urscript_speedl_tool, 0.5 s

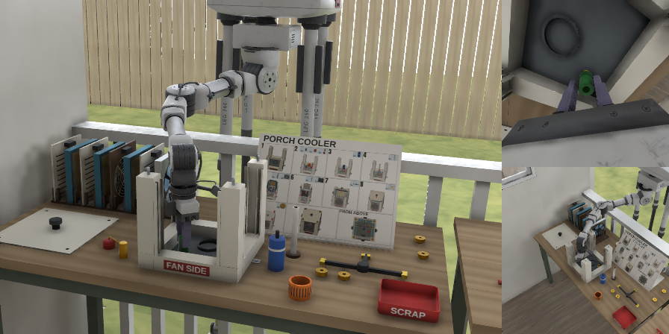R -154 608 1353, 1 100 0, 41 0 -91, 31. Base. Camera 658, 1 29 96, 100 -3 0

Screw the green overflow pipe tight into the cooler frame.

speedl(in_tool([0.000, 0.000, 0.000, -0.01, 0.00, -1.60]), a=5)
rq_move(183)
set_base([0.000, 0.000, 0.000])
